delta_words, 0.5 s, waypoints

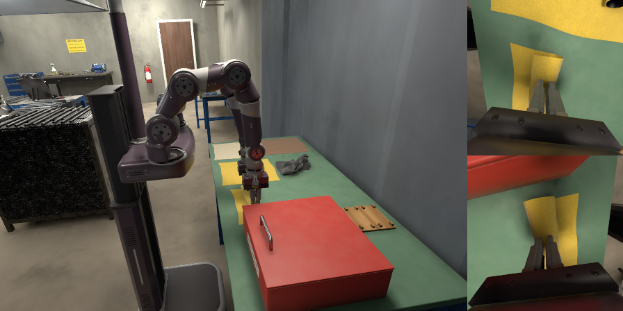R 61 587 882, 0 100 0, -99 0 -13, 10. L 45 588 1002, 0 100 1, 99 0 14, 10. Base. Camera 631, -2 40 92, 100 4 0

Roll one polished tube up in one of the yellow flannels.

R left 10 down 1 near 1 tipaway 0 close 3 L left 10 down 1 near 1 tipaway 0 open 1
